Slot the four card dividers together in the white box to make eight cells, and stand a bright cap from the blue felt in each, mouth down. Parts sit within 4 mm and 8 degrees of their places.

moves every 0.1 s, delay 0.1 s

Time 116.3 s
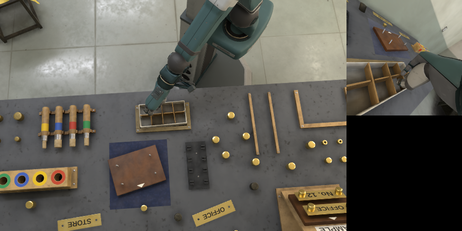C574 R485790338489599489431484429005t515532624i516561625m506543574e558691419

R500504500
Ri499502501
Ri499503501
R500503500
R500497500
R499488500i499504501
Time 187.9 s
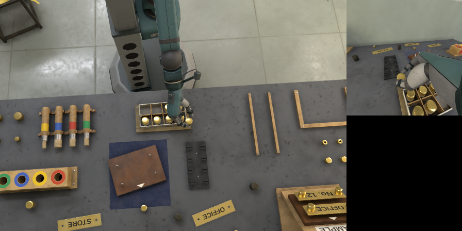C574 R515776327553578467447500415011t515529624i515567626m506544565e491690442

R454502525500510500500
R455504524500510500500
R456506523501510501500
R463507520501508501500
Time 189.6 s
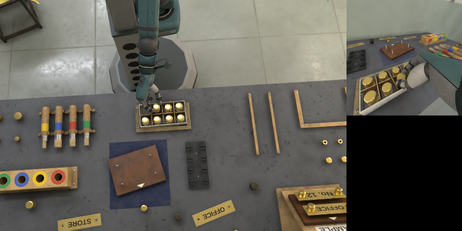C574 R487788342544579458431500428011t515529624i515567626m506544565e487688452

R500503500
R500502500
hold
hold
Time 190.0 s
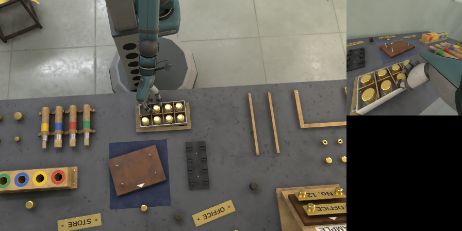C574 R487790342544579458431500428011t515529624i515567626m506544565e487689450

hold
hold
Rt500505499i501492498
hold
hold
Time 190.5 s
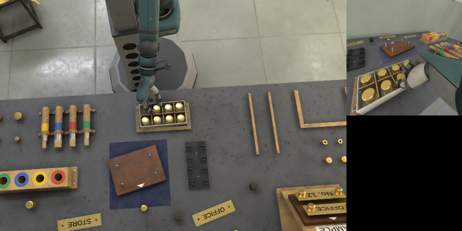C574 R487790342544579458431500428011t516530624i515567626m506544565e487689450

hold
hold
hold
hold
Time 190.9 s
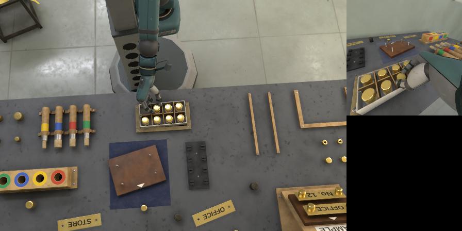C574 R487790342544579458431500428011t516529624i516567625m506544565e487689450

hold
hold
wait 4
Rt499506498
hold
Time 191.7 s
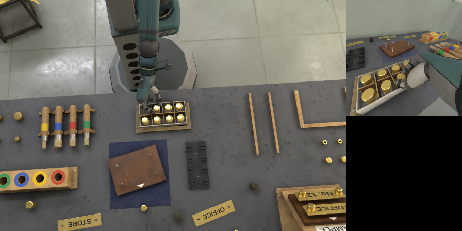C574 R487790342544579458431500428011t516529624i516567625m506544565e487689450

hold
hold
hold
hold
hold
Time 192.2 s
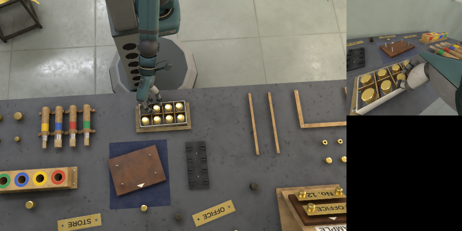C574 R487790342544579458431500428011t515529624i516566625m506544565e487689450

hold
hold
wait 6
Rt500505499i500494499
Rt500502500i500498500
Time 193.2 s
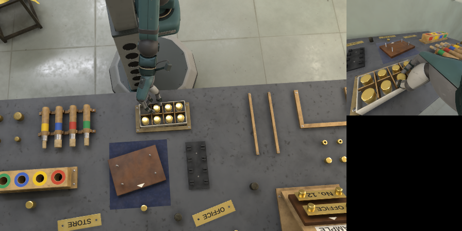C574 R487790342544579458431500428012t515529624i516566625m506544565e487689450

Rt500499500i500501500
Rt500498500i500502500
hold
hold
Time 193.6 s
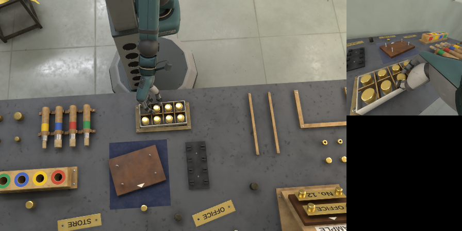C574 R487790342544579458431500428013t515528624i515567626m506544565e487689450

hold
hold
R500499500
R500494500
